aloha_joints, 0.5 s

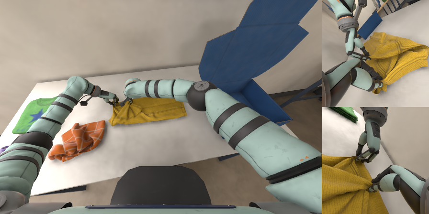R joints 91 1 -92 51 77 -48 60, 541 187 44, 0 0 -100, 79 61 0, 0, tips 12 35 106, 18 43 106, 3 39 106. L joints 39 45 -19 72 116 -94 -41, 530 284 28, 1 -7 -100, -21 98 -7, 0, tips 12 -29 105, 18 -40 105, 3 -40 104. Torso joints 248. Base. Head 0 48. Camera 134 2 563, 57 0 -82, 0 -100 0
[0.677, 0.787, -0.326, 1.253, 2.030, -1.638, -0.723, 0.00, 0.012, -0.029, 0.105, 0.018, -0.040, 0.105, 0.003, -0.040, 0.104, 1.591, 0.013, -1.604, 0.891, 1.340, -0.829, 1.042, 0.00, 0.012, 0.035, 0.106, 0.018, 0.043, 0.106, 0.003, 0.039, 0.106, 0.248, 0.000, 0.000, 0.000, -0.001, 0.836]

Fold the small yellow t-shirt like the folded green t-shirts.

[0.677, 0.787, -0.326, 1.252, 2.031, -1.638, -0.724, 0.00, 0.018, -0.067, 0.084, 0.013, -0.016, 0.090, 0.005, -0.030, 0.098, 1.575, -0.003, -1.608, 0.858, 1.327, -0.809, 1.025, 0.00, 0.018, 0.076, 0.082, 0.015, 0.018, 0.092, 0.005, 0.025, 0.098, 0.248, 0.000, 0.000, 0.000, 0.000, 0.836]
